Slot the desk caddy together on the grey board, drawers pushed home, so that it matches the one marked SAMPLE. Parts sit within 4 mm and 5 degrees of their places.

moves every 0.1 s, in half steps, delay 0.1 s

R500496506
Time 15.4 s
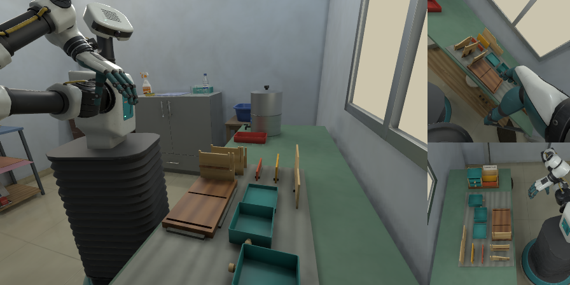C519 R424516402500600500600500491096t515488623i521606624m504606625r487607622l472604602e377505338

R500490506e510500498
R500476506e503484500
R499456507e487462502
R497442509499500499500e473442505
R497434509e458430510
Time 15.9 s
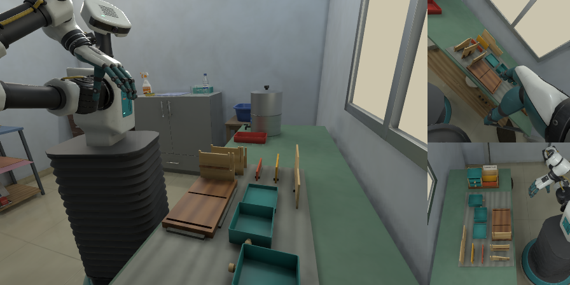C519 R424511401500600500600500492096t515488623i521606624m504606625r487607622l472604602e375501338

R500440508e476440505
R503444506e492446500
R506452506e507456496
R507458504e521466492
R507472507501500501500e545488485
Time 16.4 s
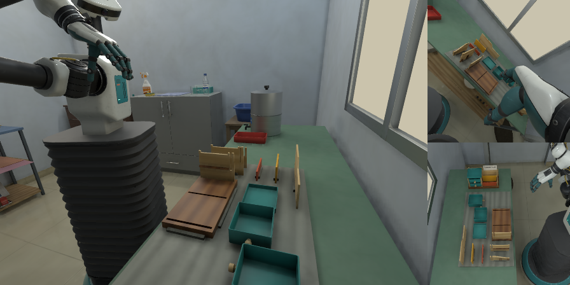C519 R424498401501600500600499491096t515488623i521606624m504606625r487607622l472604602e366484340

Re539502488
hold
hold
hold
hold
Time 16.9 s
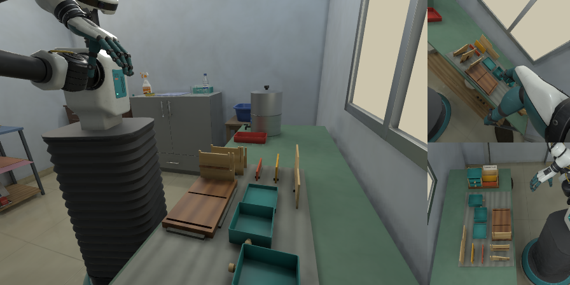C519 R424496402500600500600500492096t515488623i521606624m504606625r487607622l472604602e371482339

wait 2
R502496507
R499498510502498504500
R499498513503498506500
R498500514506498508500
R498500517507496510500
